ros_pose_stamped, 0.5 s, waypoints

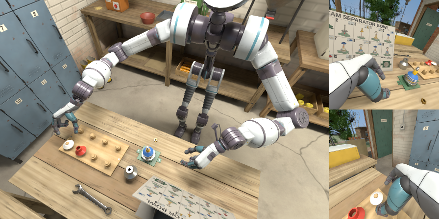R 814 -576 99, 51 27 -82, 49 -87 3, 47, tips 21 11 154, 21 104 155, 8 54 93. L 679 80 93, -1 -70 -71, -100 1 0, 19, tips 21 -30 153, 22 -85 155, 9 -54 93. Base. Camera 1013 90 899, -56 -23 -79, -40 92 2
right_pose: {position: {x: 0.8136, y: -0.5760, z: 0.0991}, orientation: {x: -0.920, y: -0.248, z: -0.297, w: 0.064}}
right_gripper: {position: 0.0474}
right_thumb: {thumb_x: 0.0209, thumb_y: 0.0114, thumb_z: 0.1537}
right_index: {index_x: 0.0215, index_y: 0.1040, index_z: 0.1547}
right_middle: {middle_x: 0.0085, middle_y: 0.0542, middle_z: 0.0926}
left_pose: {position: {x: 0.6792, y: 0.0804, z: 0.0931}, orientation: {x: 0.651, y: -0.658, z: 0.265, w: 0.270}}
left_gripper: {position: 0.0191}
left_thumb: {thumb_x: 0.0211, thumb_y: -0.0303, thumb_z: 0.1532}
left_index: {index_x: 0.0224, index_y: -0.0854, index_z: 0.1549}
left_middle: {middle_x: 0.0088, middle_y: -0.0543, middle_z: 0.0927}
base: {forward: 0.0000, left: 0.0000, turn_left: 0.000}

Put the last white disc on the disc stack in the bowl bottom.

right_pose: {position: {x: 0.8157, y: -0.5849, z: 0.0980}, orientation: {x: -0.920, y: -0.246, z: -0.298, w: 0.061}}
right_gripper: {position: 0.0478}
right_thumb: {thumb_x: 0.0210, thumb_y: 0.0115, thumb_z: 0.1537}
right_index: {index_x: 0.0215, index_y: 0.1046, index_z: 0.1547}
right_middle: {middle_x: 0.0085, middle_y: 0.0543, middle_z: 0.0927}
left_pose: {position: {x: 0.6789, y: 0.0803, z: 0.0933}, orientation: {x: 0.651, y: -0.658, z: 0.265, w: 0.270}}
left_thumb: {thumb_x: 0.0212, thumb_y: -0.0302, thumb_z: 0.1532}
left_index: {index_x: 0.0222, index_y: -0.0852, index_z: 0.1548}
left_middle: {middle_x: 0.0088, middle_y: -0.0542, middle_z: 0.0928}
